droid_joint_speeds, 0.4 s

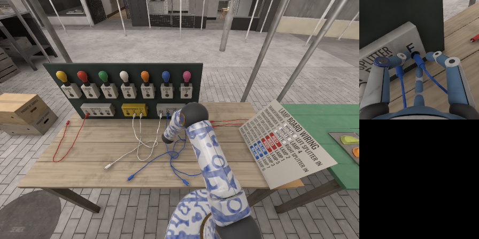R joints -18 59 11 99 -131 64 -64, 704 140 101, 91 -29 -28, -40 -54 -74, 38, tips 0 -29 148, 22 12 147, -22 13 147. Torso joints 568. Base. Head 0 46. Camera 21 151 774, 70 0 -72, 0 -100 0

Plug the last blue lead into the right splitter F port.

[-0.01, 0.02, -0.01, 0.01, -0.04, 0.04, 0.04, 0.76, 0.000, 0.011, -0.003, 0.000, 0.000, 0.000, 0.000, 0.000, 0.000, 0.000, 0.000, 0.000, 0.000, 0.00, 0.00]
